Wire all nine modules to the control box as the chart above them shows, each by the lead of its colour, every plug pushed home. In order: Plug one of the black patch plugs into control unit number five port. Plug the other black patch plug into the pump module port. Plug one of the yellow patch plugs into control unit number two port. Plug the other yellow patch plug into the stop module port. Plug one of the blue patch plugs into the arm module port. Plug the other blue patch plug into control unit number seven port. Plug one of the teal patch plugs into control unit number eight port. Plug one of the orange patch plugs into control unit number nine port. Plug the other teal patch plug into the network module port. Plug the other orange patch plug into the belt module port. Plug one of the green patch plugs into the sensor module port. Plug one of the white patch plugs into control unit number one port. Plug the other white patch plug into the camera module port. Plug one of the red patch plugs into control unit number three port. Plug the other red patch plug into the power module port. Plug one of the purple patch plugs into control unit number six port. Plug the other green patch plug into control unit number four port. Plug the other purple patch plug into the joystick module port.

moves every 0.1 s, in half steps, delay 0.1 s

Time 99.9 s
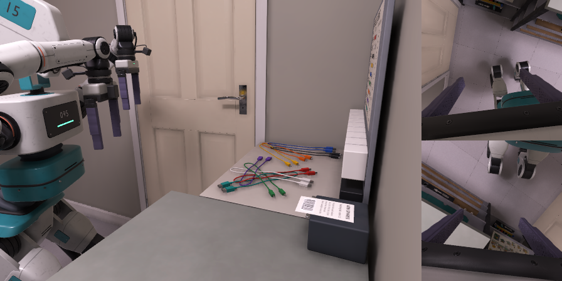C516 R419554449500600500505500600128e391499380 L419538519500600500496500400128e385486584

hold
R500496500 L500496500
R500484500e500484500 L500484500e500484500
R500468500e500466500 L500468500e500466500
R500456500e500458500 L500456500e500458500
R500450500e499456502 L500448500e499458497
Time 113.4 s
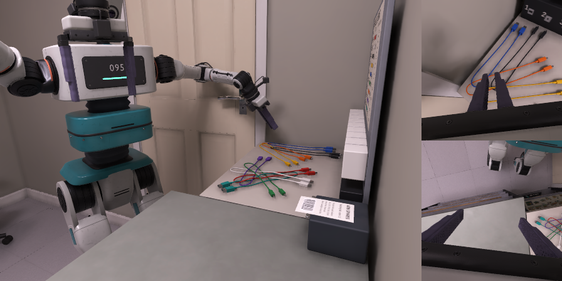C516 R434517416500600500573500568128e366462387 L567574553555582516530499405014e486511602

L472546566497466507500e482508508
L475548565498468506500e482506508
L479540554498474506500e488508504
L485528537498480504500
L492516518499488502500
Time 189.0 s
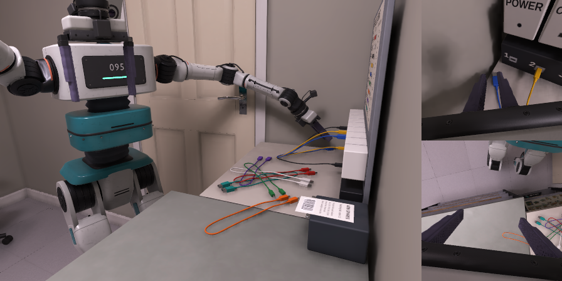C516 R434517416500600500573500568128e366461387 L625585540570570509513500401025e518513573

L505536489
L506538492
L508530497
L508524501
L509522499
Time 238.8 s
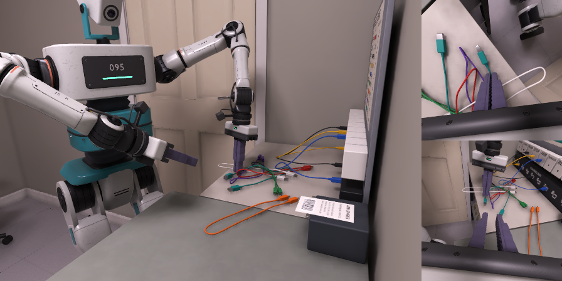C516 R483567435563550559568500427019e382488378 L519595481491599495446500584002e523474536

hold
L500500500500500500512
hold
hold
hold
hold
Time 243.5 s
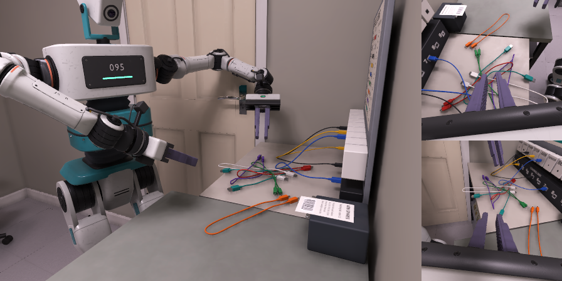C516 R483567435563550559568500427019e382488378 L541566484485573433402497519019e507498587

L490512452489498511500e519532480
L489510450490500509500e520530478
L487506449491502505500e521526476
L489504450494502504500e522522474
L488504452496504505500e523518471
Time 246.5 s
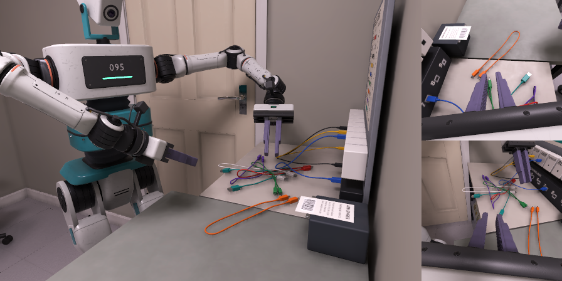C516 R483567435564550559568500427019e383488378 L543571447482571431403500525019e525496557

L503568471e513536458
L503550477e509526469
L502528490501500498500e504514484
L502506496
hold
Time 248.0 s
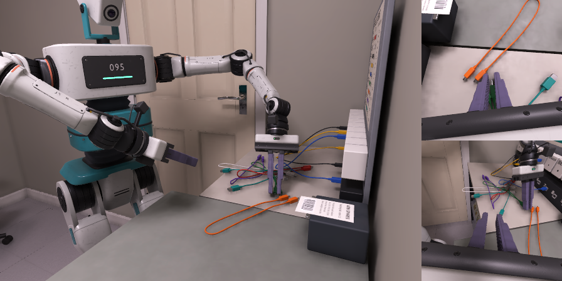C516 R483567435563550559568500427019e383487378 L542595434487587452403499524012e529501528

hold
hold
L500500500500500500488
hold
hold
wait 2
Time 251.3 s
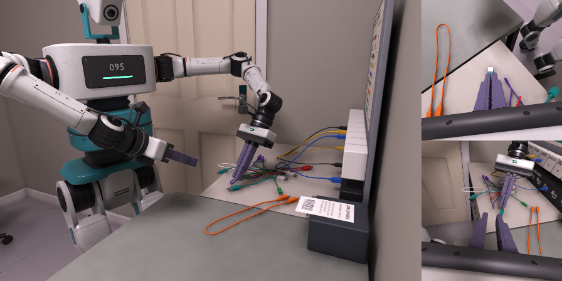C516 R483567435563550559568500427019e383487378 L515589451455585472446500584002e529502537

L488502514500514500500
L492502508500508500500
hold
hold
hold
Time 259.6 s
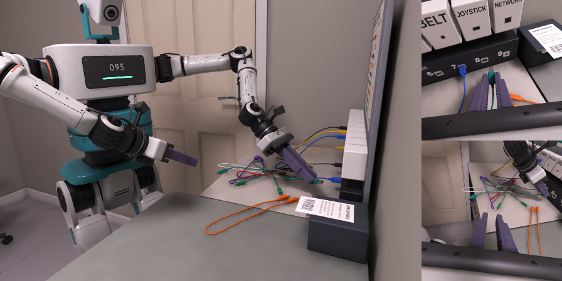C516 R483567435564550559568500427019e383487378 L570583430560565454440499420015e528498525

L521512491506480507500e497526471
L520512493506482507500e495518470
L520510493505486504500e496516474
L524504490
L526502485500498500500
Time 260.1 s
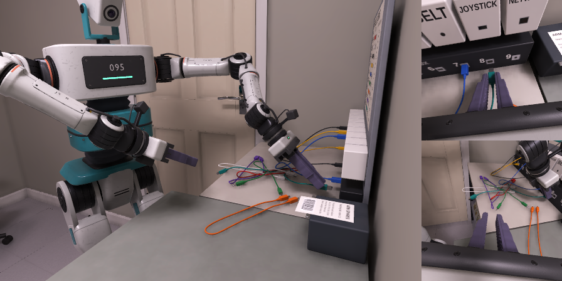C516 R483567435564550559568500427019e383487378 L575587428563570467453500411015e527503517

L520502489
hold
hold
hold
hold
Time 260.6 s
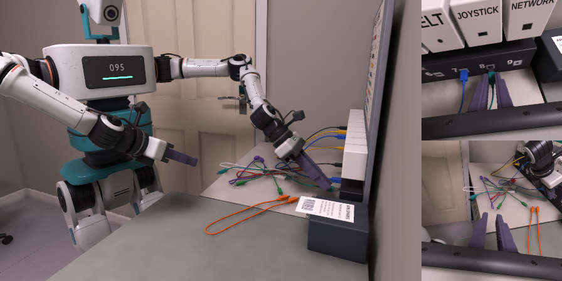C516 R483567435563550559568500427019e383487378 L578587426563570467454500411015e526505514

hold
hold
hold
hold
L503498499
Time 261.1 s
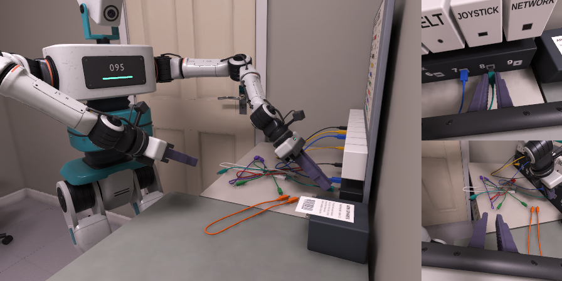C516 R483567435563550559568500427019e383487378 L579587426563570467454500411015e526505514

L505498498
L506500496
L509500495
L510500496
L511498494
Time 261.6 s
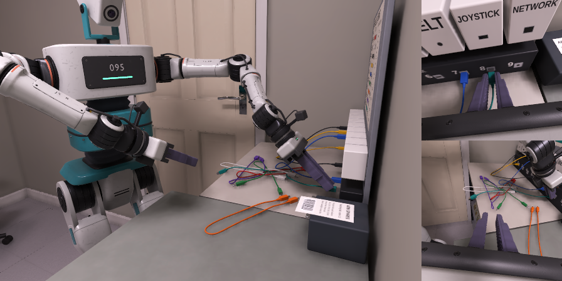C516 R483567435563550559568500427019e383488378 L580587425563570467454500411015e526505513

L514498493
L515500491
L516500492
L519500491
L522500490
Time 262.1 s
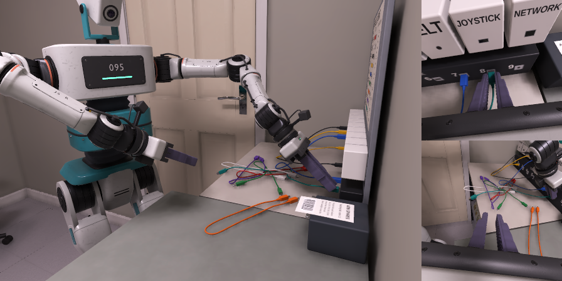C516 R482567435564550559568500427019e383487378 L582587424562571468454500411015e526505512

hold
L502500501498500499500
hold
hold
L503500499
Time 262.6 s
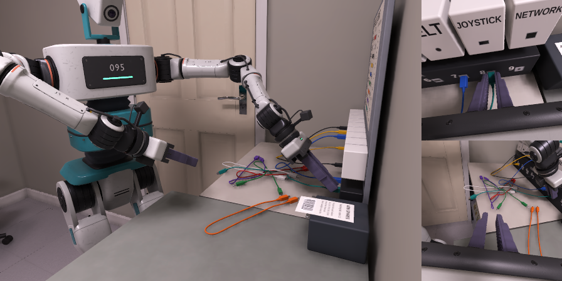C516 R483567435563550559568500427019e383488378 L582587424562571467454500411015e526506512

hold
hold
L500500500
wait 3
L500500500500500500510
hold
hold
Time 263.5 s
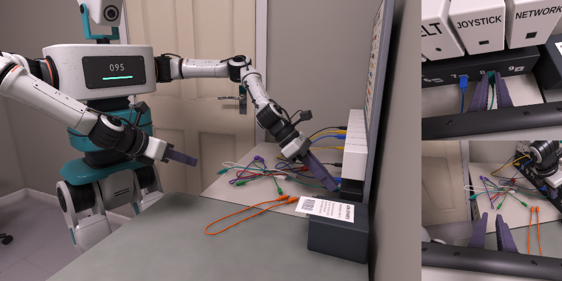C516 R483567435563550559568500427019e383487378 L582587424562571467454500411015e526506512

hold
hold
hold
L488480508501500498500
L473458519
L463454532504502506500
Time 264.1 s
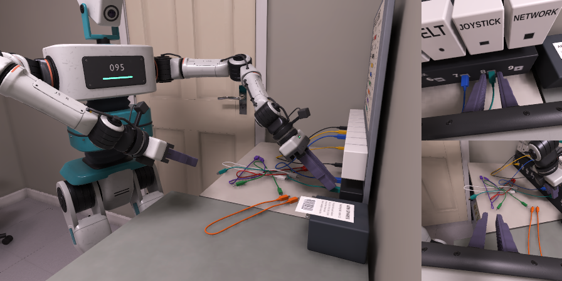C516 R483567435563550559568500427019e383488378 L580584425563571467454500411025e526505513

L457464547509504515500
L449472565512506522500e506458563
L442478582514506528500
L450494589517506531500
L461512588519506532500
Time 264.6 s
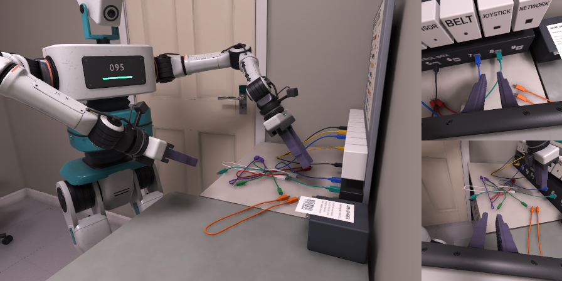C516 R483567435563550559568500427019e383488378 L567575442548583472450500413025e528495530

L467524588521508533500
L472532592521508533500e496502546
L475534596519506532500e496506542
L477532592519506532500e495508537
L481528577517506527500
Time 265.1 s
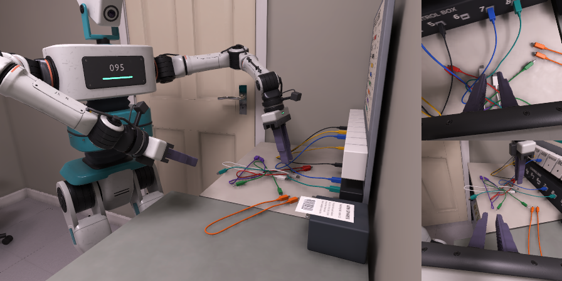C516 R483567435563550559568500427019e383488378 L559582468520597487444500417025e527495545

L486520555512504518500
L492510529507502509500
L496502509503500503500
L499500502
hold
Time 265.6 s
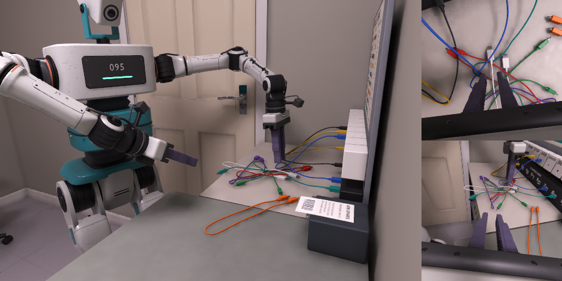C516 R483567435564550559568500427019e383487378 L557586478509599494442500419025e527497550

L503504499502500501500
L504516495506502507500
L506528492508504512500
L511532489511504515500
L513530490513504516500
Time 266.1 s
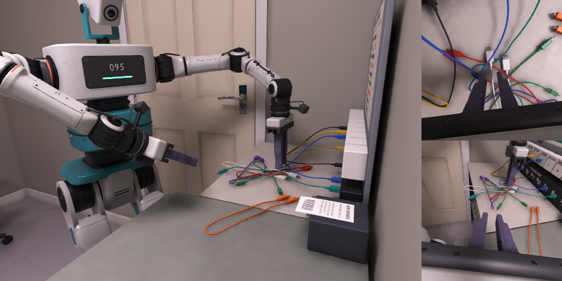C516 R483567435564550559568500427019e383487378 L558591476500600500440500420025e528499541

L514522486508502512500
L518514484504500506500
L519508486
L515506489
hold
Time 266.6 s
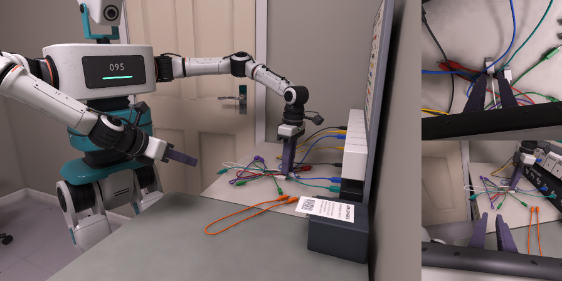C516 R483567435563550559568500427019e383487378 L562595473494600504439500420025e529502530

hold
L500500500501500498475
hold
hold
hold
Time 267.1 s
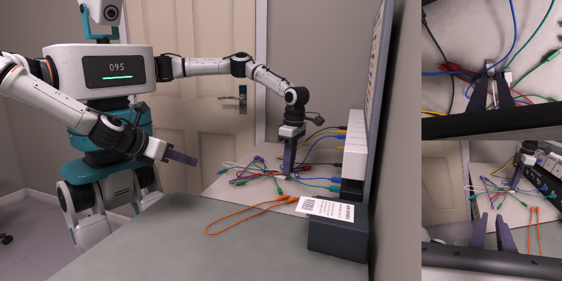C516 R483567435563550559568500427019e383487378 L563595472495600505439501420016e529503529

hold
hold
L493492506497500497500
L486486512494498493500
L480486516493496491500
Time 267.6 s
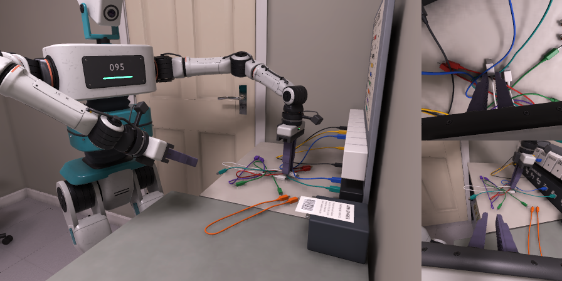C516 R483567435563550559568500427019e383487378 L561593474498600503440501420016e529501534

L480492516493492491500e496484550
L478496517493490491500e494486550
L478494517493490491500e493490549
L480494516495490491500e493490538
L486492514494488493500e493494532
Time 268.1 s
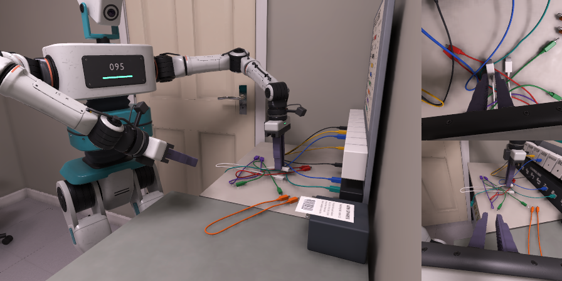C516 R483567435563550559568500427019e383488378 L556592478507600496446501416016e528498545

L490492509496484494500
L495494507498482495500
L497494507500480496500
L495494507500480496500
L495494507498480495500
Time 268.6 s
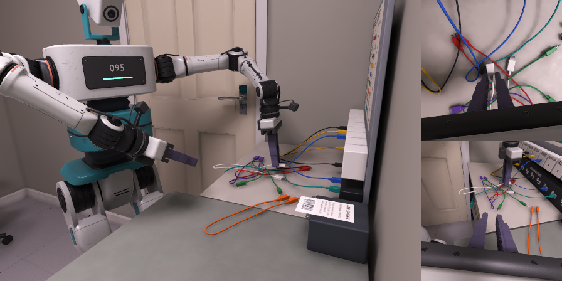C516 R483567435563550559568500427019e383487378 L554590480513599495461501408016e526497551

L497494507498480495500
L500494506500482496500
L498492506500482496500
L498492506498480495500
L497494507498480495500
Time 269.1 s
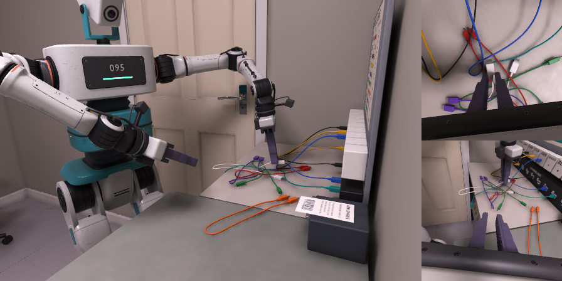C516 R483567435563550559568500427019e383488378 L553588482519598497479501402016e526497553

L499494508500480496500
L500494506500480496500
L500496506500480496500
L501496509499478497500
L498498510498478499500
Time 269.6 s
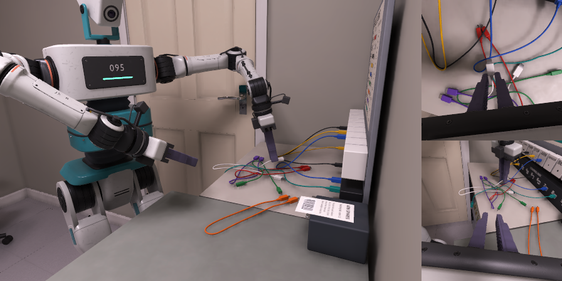C516 R483567435563550559568500427019e383488378 L553586484524597500499500400016e526497554

L500498511500478500500e500496500
L500498511500478500500e501492492
L501498509499476502500
L502500510499476502500
L502500512499476502500
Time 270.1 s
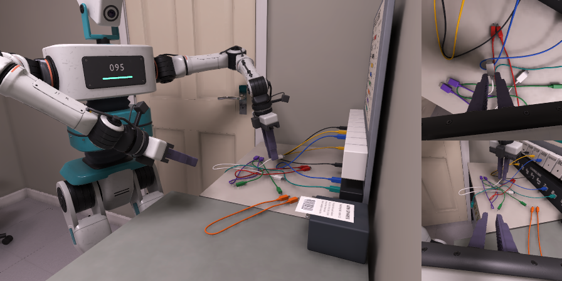C516 R483567435564550559568500427019e383488378 L553586487523597504521500402016e526496554

L502500512499478502500
L502500512500478500500
L502502512502476501500
L502502512501476503500
L504500512499476502500
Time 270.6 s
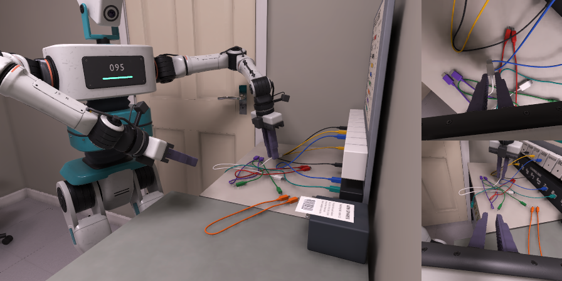C516 R483567435563550559568500427019e383488378 L554586490520598510542500409016e526496553

L503500514498476499500
L501502513499478502500
L501502513499478502500
L503502519497480501500
L504504521497480503500
